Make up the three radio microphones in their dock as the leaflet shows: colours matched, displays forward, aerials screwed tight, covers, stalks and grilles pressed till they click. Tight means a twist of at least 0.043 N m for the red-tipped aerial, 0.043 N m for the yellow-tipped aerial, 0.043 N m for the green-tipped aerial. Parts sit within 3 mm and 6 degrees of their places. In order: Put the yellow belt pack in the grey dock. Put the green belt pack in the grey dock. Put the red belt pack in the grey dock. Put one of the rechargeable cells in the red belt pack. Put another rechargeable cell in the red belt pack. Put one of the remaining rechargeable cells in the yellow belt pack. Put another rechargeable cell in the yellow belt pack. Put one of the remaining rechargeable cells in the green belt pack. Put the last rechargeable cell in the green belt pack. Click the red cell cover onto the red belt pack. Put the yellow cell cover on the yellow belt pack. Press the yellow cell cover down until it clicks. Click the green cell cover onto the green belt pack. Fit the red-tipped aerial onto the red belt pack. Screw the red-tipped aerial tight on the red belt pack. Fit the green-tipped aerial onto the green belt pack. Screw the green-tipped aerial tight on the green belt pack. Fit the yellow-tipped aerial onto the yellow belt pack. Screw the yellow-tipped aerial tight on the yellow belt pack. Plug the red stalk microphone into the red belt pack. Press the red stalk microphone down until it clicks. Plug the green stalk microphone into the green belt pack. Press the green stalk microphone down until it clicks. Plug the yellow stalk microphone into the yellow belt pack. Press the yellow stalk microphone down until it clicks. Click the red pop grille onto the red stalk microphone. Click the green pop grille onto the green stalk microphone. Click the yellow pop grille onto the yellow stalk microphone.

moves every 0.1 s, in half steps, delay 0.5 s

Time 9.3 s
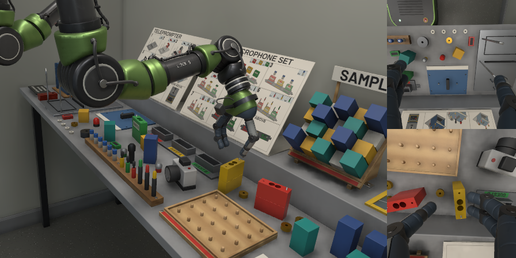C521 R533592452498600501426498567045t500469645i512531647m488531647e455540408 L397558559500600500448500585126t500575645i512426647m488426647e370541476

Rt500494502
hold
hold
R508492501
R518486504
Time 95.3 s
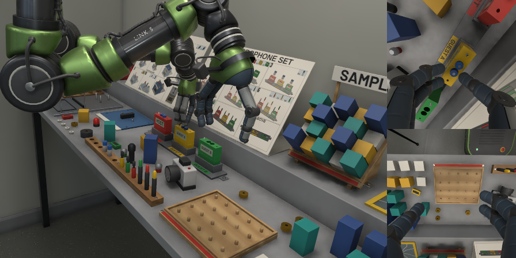C521 R519558401500600500431500573083t500450645i512550647m488550647e431541395 L496594510497600494543507590020t500519645i512482647m488482647e404537489

L372514450
L372516450500500500500
L376522450
L385536454502502500500
L401550460
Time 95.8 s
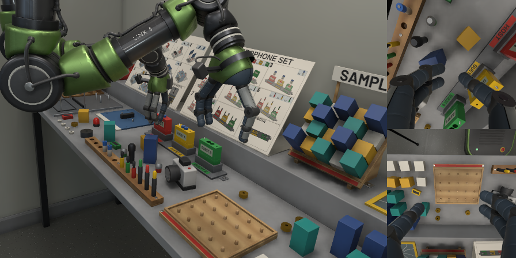C521 R518558400500600500431500573083t500450645i512550647m488550647e431541395 L471594500498600495544505590020t500519645i512482647m488482647e379541486

L429556474
L460552484
L483536494
hold
hold
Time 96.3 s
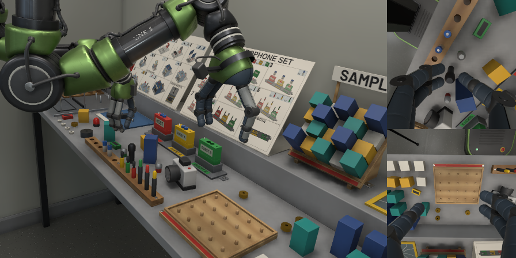C521 R518558401500600500431500573083t500450645i512550647m488550647e431541395 L447600490498600496544504590020t500519645i512482647m488482647e355539489

L498502500
hold
hold
L500510500t500501500i500499500m500499500
L500522498
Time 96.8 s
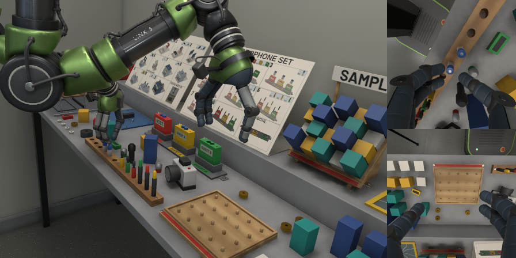C521 R518558401500600500431500573083t500450645i512550647m488550647e431541395 L442607488498600496545504589020t500519645i512482647m488482647e352538490

L500532498
L500534498
L498524500
L498514500
hold
hold
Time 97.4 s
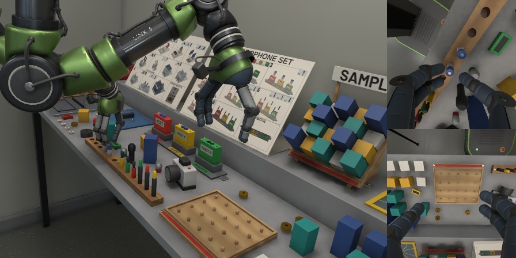C521 R518558401500600500431500573083t500450645i512550647m488550647e431541395 L442610488498600496545504589022t500520645i512481647m488481647e352539490

hold
hold
hold
hold
L500500500
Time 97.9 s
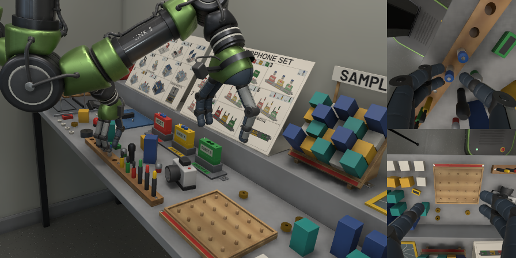C521 R518558401500600500431500573083t500450645i512550647m488550647e431541395 L442613488498600496545504589022t500520645i512481647m488481647e353539490

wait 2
Lt500495500i500506500m500506500
hold
Li500506500m500506500
Lt500495500i500506499m500506499
Lt500495500i500506499m500506499
Lt500495500i500506500m500505500
Lt500501500i500502500m500504500
Lt500497499i500502499m500501499
Lt500494497i500504498m500503498
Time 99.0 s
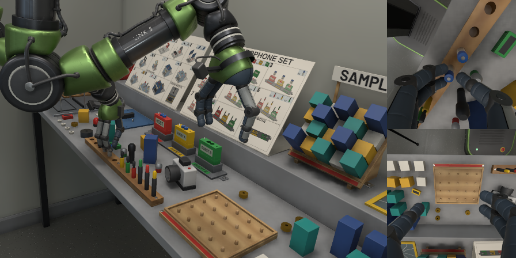C521 R518558401500600500431500573083t500450645i512550647m488550647e431541395 L443613488498600496545504589010t500515645i512488647m488488647e353539490

Lt500493497i500503498
Li500504498m500504498
hold
Li500505498
hold
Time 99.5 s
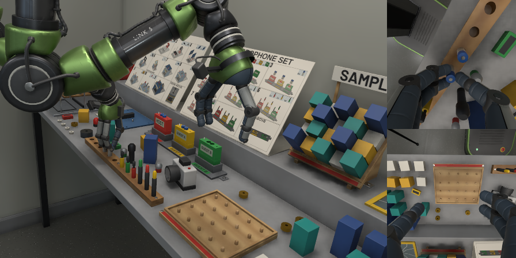C521 R518558401500600500431500573083t500450645i512550647m488550647e431541395 L443613488498600496545504589005t500513646i512491647m488491647e353539490

hold
L498482500
L500462500
L502432498
L508408499
L528394500
